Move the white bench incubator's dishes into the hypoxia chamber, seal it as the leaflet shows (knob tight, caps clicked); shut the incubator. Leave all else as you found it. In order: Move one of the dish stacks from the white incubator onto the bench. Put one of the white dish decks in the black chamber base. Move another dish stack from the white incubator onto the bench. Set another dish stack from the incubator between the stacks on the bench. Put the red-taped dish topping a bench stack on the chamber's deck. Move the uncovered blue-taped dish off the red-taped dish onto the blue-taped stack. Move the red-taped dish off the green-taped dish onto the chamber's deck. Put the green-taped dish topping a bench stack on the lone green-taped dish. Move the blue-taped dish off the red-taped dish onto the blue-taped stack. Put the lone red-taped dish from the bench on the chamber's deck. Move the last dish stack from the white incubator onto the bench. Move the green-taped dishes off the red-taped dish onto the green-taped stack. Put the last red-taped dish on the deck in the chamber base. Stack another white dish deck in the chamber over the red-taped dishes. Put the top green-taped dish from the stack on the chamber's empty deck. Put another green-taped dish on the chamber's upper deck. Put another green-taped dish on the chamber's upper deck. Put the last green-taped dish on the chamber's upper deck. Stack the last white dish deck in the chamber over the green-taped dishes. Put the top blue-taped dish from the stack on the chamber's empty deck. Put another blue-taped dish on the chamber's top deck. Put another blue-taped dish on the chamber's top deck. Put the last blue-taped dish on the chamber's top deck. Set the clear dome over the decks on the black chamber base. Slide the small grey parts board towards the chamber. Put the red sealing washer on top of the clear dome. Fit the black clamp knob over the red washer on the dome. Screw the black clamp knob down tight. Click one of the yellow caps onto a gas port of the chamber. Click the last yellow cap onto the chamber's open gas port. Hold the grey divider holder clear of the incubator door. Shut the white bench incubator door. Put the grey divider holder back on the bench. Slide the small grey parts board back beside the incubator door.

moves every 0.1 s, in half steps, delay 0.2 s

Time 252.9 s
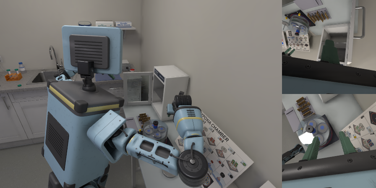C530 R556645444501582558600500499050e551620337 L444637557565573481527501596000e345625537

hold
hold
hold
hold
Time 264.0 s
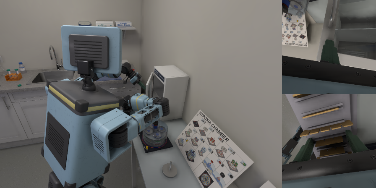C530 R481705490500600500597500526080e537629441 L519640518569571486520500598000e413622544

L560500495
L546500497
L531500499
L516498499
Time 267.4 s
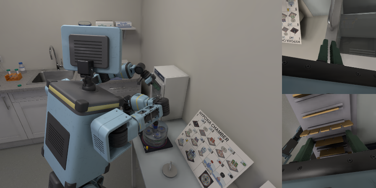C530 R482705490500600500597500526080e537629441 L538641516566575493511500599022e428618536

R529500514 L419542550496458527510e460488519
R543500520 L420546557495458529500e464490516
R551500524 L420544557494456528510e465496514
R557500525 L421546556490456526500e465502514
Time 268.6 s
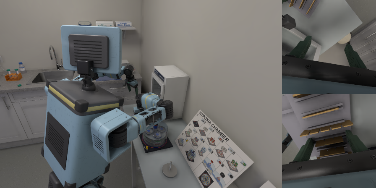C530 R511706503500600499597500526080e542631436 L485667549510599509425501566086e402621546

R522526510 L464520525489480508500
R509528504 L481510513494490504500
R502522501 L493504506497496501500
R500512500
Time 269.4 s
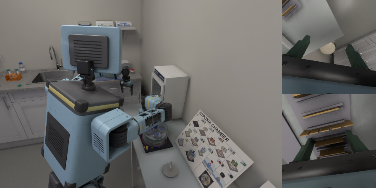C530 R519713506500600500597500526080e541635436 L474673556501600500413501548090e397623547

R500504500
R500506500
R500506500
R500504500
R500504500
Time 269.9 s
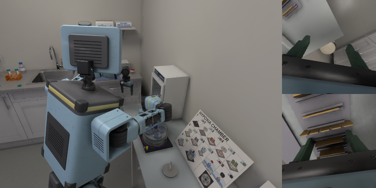C530 R519714506500600500597500526080e541635437 L474673556501600500413501549090e398623547

R500506500
R500500500
hold
hold
hold
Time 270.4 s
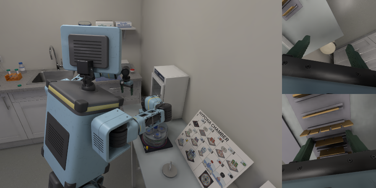C530 R519714506500600500597500526080e541636436 L474673556501600500413501549090e398624547

hold
hold
R500500500500500500510
hold
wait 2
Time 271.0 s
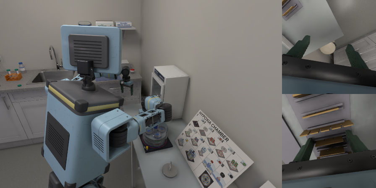C530 R519714506500600500597500526090e541636436 L474673556501600500413501549090e398623547

R500496500 L501500498500500500503
R500480500 L504508482500494500500
R500460500 L509516462500488500500
R501440494500502500500 L514526438500480500500
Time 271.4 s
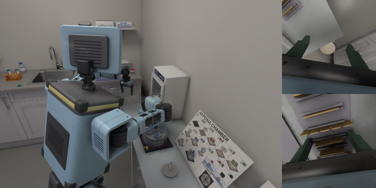C530 R519711506500600500597500526090e541635436 L475674554501600500411501546093e398624547

R505428485 L517532422497474501500
R513422467498502499500 L519536412497472501500
R519420449497502501500 L521538408500470500500
R524418440499504502500 L520540406500470500500e535516492
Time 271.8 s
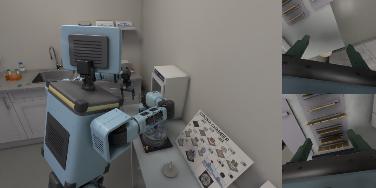C530 R520698503501600500597499525090e545626432 L478680539501600500405501531093e401627547

R524416440 L520540406498470499500e538516489
R522416440 L519540407497470501500
R522416440498502499500 L519538407497468501500
R524418440498504499500 L521540408498468499500
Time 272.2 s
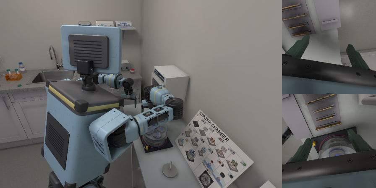C530 R526677489500600501597500523090e553616419 L483689517501600501400501506093e410631544

R524418440 L521538408498470499500
R526424435497502501500e516460432 L519536412497472501500
R528430427497504501500 L517532422500474500500
R532444418 L513526440500480500500
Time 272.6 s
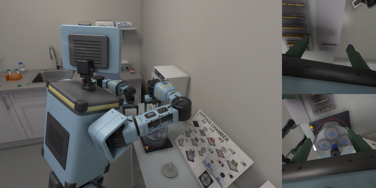C530 R531660475500600500598500521090e557608405 L488697497501600500401501484093e421638539

R535458412500502500500 L509516458500486500500
R535476406500502500500 L505508480
R536488404
R537496402497504501500
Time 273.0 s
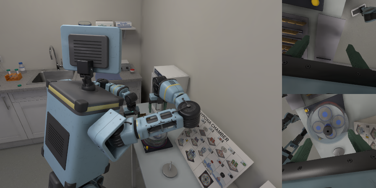C530 R537653458500600501598500519090e561606385 L489701490501600501403501475093e427641535

R537498402e495516398
R536500409500502500500e489518402 Le501494503
R533500416500502500500e484522411
R526498435
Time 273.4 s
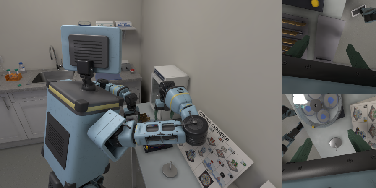C530 R545652437500600500599500517090e560610363 L489701490501600501403501475093e427641535

R516500457
R508502479
hold
hold
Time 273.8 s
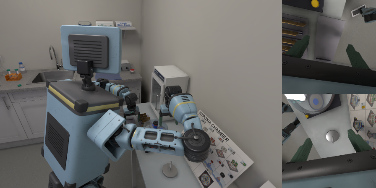C530 R549652427500600500599500516090e557613352 L489701490501600501403501475093e427641535

hold
L504518500500498500497
L508538497
L511552496500498500500
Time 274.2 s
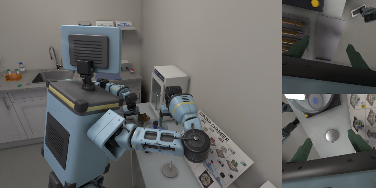C530 R549652427500600500599500516090e557613352 L490703490501600501403501475090e428641535

L512556499498496499500
L506548501
L503534499
L502518501
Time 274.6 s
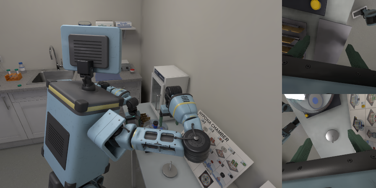C530 R549652427500600500599500516090e557613352 L491714490501600500404501473090e428648533

hold
hold
hold
hold
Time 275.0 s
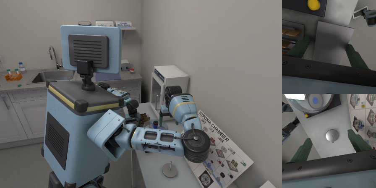C530 R549652427500600500599500516090e557613352 L491715490501600500404501473090e428649532

hold
L502506501
L502508501
L500510500
L503508499
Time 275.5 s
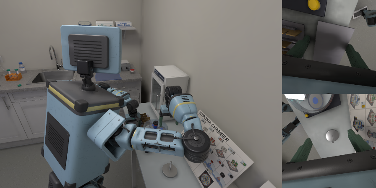C530 R549652427500600500599500516090e557613352 L491716490501600500404501473090e428649532

L503510499
L500500500500500500500
L500500500
hold
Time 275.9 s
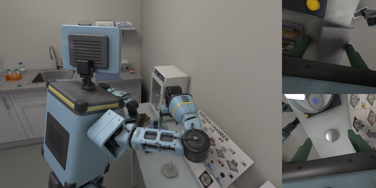C530 R549652427500600500599500516090e557613352 L491717490501600500404501473090e428650532

hold
hold
hold
L500500500
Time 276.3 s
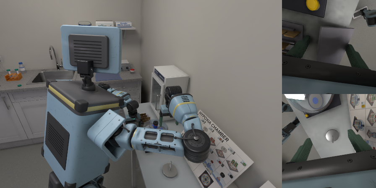C530 R549652427500600500599500516090e557613352 L491717490501600500404501473090e428650532

L496500498
L495500497
L494500499
hold
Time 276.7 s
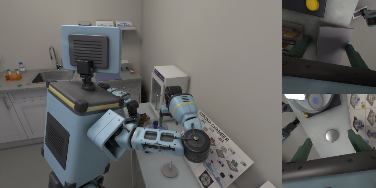C530 R549652427500600500599500516090e557613352 L491716489501600500404501473090e428650532

hold
L500502500500500500483
hold
hold
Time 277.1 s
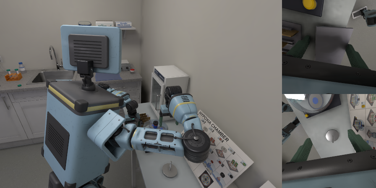C530 R549652427500600500599500516090e557613352 L490716489501600500404501473090e428650532

hold
hold
hold
L502500501
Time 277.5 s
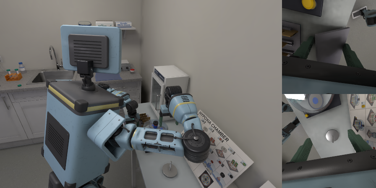C530 R549652427500600500599500516090e557613352 L490717489500600500404500473073e428650532

L504498502
hold
L504498500
hold
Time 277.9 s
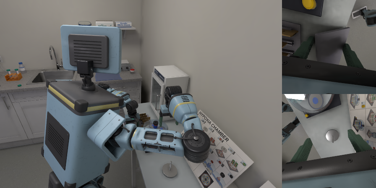C530 R549652427500600500599500516090e557613352 L490716489500600500404500473074e428650532

L504498500
L504498502
L504498502
L504500502
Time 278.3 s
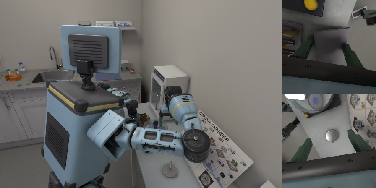C530 R549652427500600500599500516090e557613352 L491715489500600500404500473074e428649532

L504500502
L504498502
hold
L502498501
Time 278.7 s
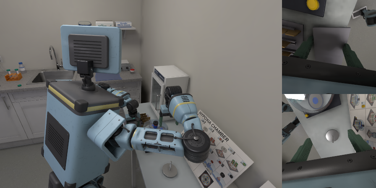C530 R549652427500600500599500516090e557613352 L491715490500600500404500473073e428649532

L500496500
L500494500
L498492499500500500516
L495488497
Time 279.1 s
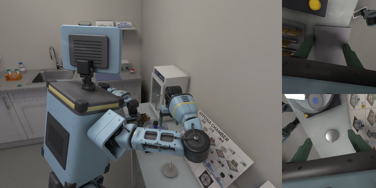C530 R549652427500600500599500516090e557613352 L492714490501600500404501473073e428649532

L491484496500500500529
L490484498
L490486498
hold
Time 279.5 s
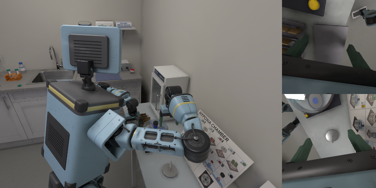C530 R549652427500600500599500516090e557613352 L490711489501600500404501473104e428648533

hold
hold
L502508501500488500495
L502518501500476500500
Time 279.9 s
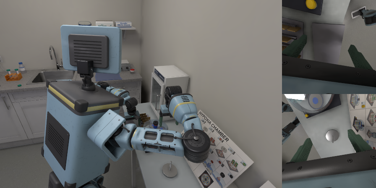C530 R549652427500600500599500516090e557613352 L489710489501600500404501473104e427647534

L502524501500474500500
L502522501500482500500
L500514500500492500500
hold
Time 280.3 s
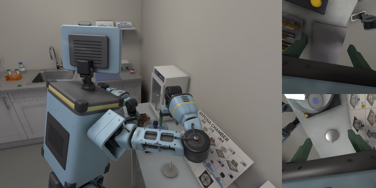C530 R549652427500600500599500516090e557613352 L490714489501600500409501458099e427650533

L500500500
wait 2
L500502500
L500506500
L500508500
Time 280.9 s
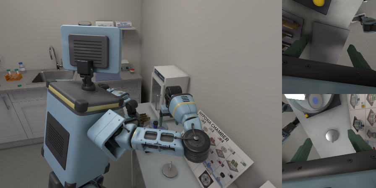C530 R549652427500600500599500516090e557613352 L490715489501600500410501457099e427651533

L500508500
L500508500
L500508500
L500500500
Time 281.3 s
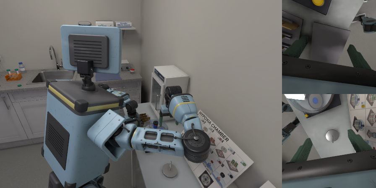C530 R549652427500600500599500516090e557613352 L490717489501600500410501457099e427652532

hold
hold
hold
hold
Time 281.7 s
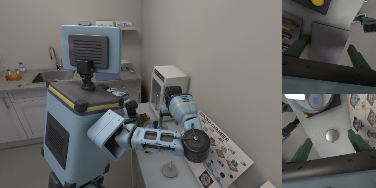C530 R549652427500600500599500516090e557613352 L490717489501600500410501457099e427652532

hold
L502500501
L504500502499498502474
hold
L500500500
L498500499
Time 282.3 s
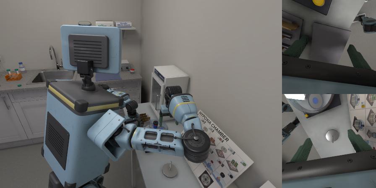C530 R549652427500600500599500516090e557613352 L490717489500600500410500456090e427652532

hold
hold
L496500514500506500492
L492500527500514500500
